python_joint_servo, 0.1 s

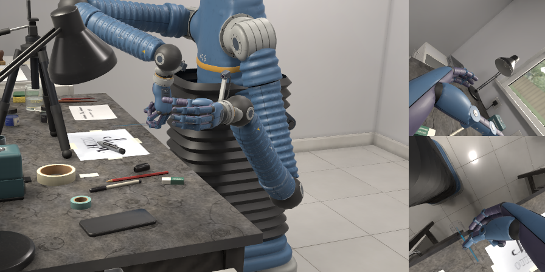R joints 107 -5 -101 117 92 -91 14, 373 157 41, 27 -74 -62, -14 61 -78, 27, tips 15 21 145, 23 62 143, 6 62 143, -9 31 70. L joints -2 15 52 139 28 -43 95, 476 655 196, 98 -14 13, -14 -99 0, 116, tips 15 27 139, 23 -111 142, 6 -111 142, -11 -111 137. Torso joints 223. Camera 947 1958 533, -38 -88 -28, -92 39 4
right.servo_j([1.865, -0.093, -1.755, 2.042, 1.603, -1.594, 0.252])
right.gripper.move(0.027)
right.move_thumb(0.015, 0.021, 0.145)
right.move_index(0.023, 0.062, 0.143)
right.move_middle(0.006, 0.062, 0.143)
right.move_ring(-0.009, 0.031, 0.070)
left.servo_j([-0.036, 0.254, 0.905, 2.424, 0.485, -0.758, 1.654])
left.gripper.move(0.116)
left.move_thumb(0.015, 0.027, 0.139)
left.move_index(0.023, -0.111, 0.142)
left.move_middle(0.006, -0.111, 0.142)
left.move_ring(-0.011, -0.111, 0.137)
torso.move(0.223)

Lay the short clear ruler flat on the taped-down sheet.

right.servo_j([1.797, -0.144, -1.744, 1.987, 1.628, -1.751, 0.243])
right.move_ring(-0.009, 0.031, 0.071)
left.servo_j([-0.031, 0.258, 0.908, 2.427, 0.486, -0.764, 1.658])
torso.move(0.220)
